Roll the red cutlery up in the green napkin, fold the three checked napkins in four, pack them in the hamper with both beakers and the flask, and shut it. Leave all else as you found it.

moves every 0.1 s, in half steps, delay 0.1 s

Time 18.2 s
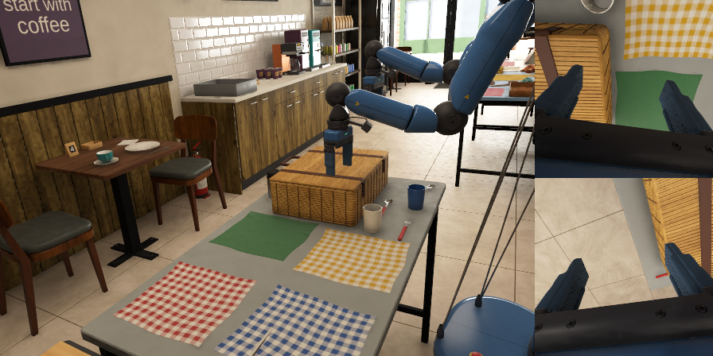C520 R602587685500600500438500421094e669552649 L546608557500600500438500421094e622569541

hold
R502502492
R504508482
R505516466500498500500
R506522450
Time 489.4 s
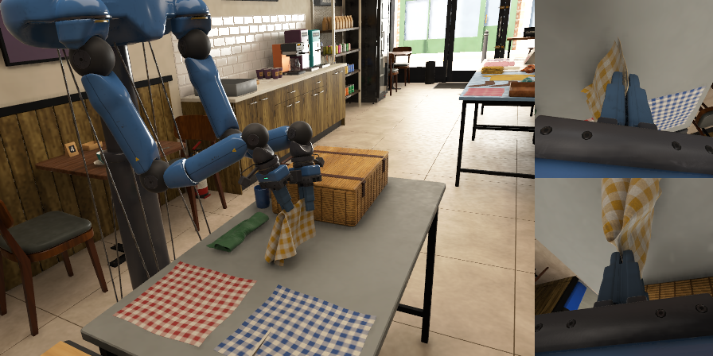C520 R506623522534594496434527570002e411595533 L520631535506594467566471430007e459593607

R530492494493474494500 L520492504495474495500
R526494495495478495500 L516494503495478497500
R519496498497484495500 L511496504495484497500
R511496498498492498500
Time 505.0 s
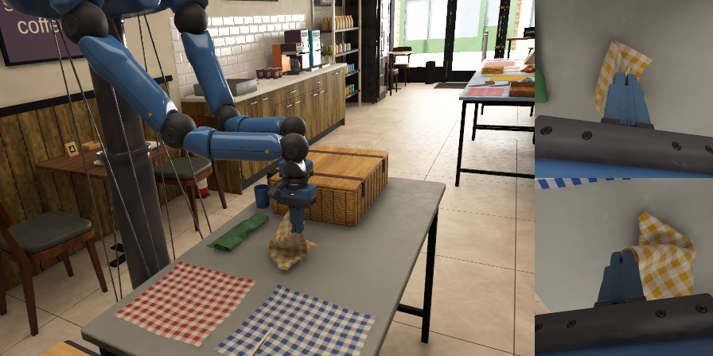C520 R510629501500600500413499549002e434560522 L512628547501600500587499451002e457571605

R500500500 L500500500
hold
hold
R494490501498504498500 L507490497498502498500
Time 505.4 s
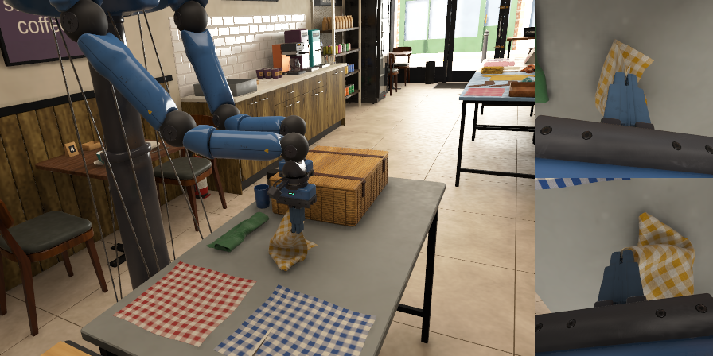C520 R510629501500600500413499549002e434558522 L512628547501600500587499451002e457570605

R490480500495508497500 L512484492497506495500
R486474499495510495500 L517478489495510495500
R482472498495510495500 L519476488493512494500
R482472498495512495500 L519476486493512494500
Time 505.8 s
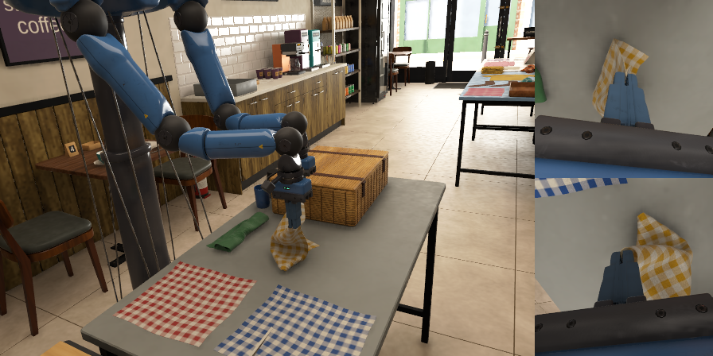C520 R507625501503600497416504554002e430561523 L515624545504600497584495446002e458570604

R484472499495512495500 L519474486495512495500
R482472498493512494500 L521474486495512495500
R482470498493512494500 L521474486495512495500
R482470500495512495500 L521476486495512493500
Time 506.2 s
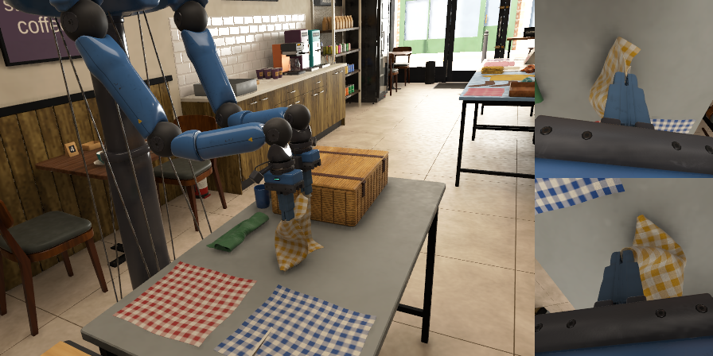C520 R503619500507599492422510562002e423566525 L520619542507599492579489439002e460569603

R484472501495512495500 L519476486493512492500
R484470499493512494500 L519474486493512494500
R482470498495512495500 L521474486495512495500
R482472498495512495500 L521474486495512493500
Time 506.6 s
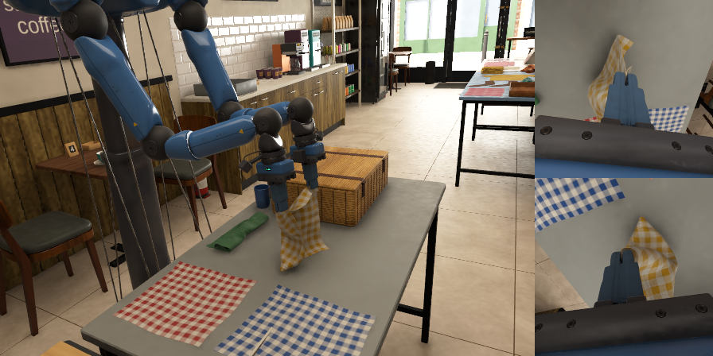C520 R500612500510599487428516568002e418568527 L525613538511599487572483433002e462567602

R482472498493512494500 L519476486493512492500
R482470498493512494500 L519474486493512494500
R482470498495512495500 L519474486495510495500
R482470498495512495500 L519474486495510495500
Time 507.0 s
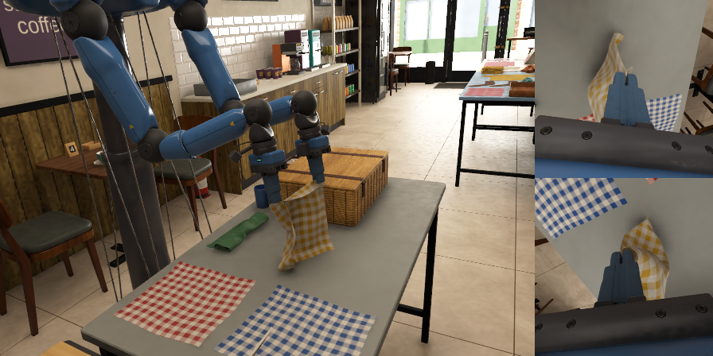C520 R496606500513597481436522573002e414571529 L529608535514597481564477427002e464566601

R482472498495512495500 L519476488495512495500
R482472498495512495500 L521474486493512492500
R484470499493512494500 L519474486493512492500
R482470498493512494500 L519476486495512495500
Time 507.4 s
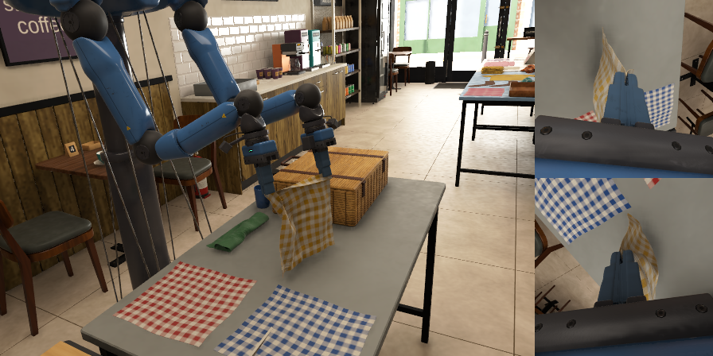C520 R492599499515596476444528578002e411572530 L534602532517596476556470423002e466565599

R482472498495510495500 L519476488495512495500
R484476497495510495500 L517478489495510495500
R486482497497508497500 L516484493497506495500
R490492498498504500500 L509492498
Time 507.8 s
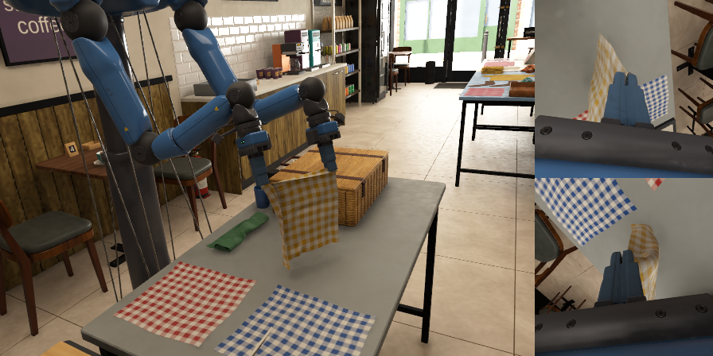C520 R488594499518594471451534581002e408573531 L537598529518594471549466420002e469563598

hold
hold
hold
hold
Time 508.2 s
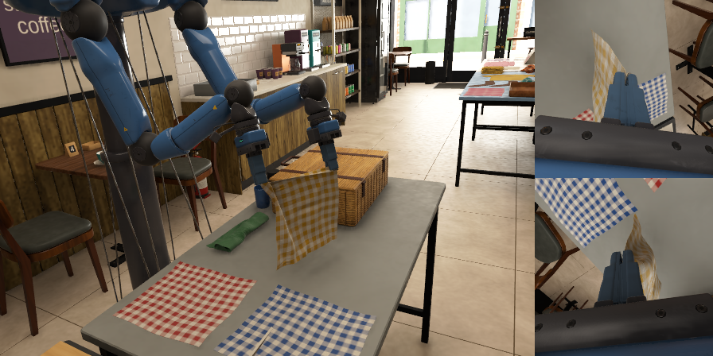C520 R488593499518594471452534581002e407573531 L538597529518594470548465419002e470562598

hold
hold
hold
hold
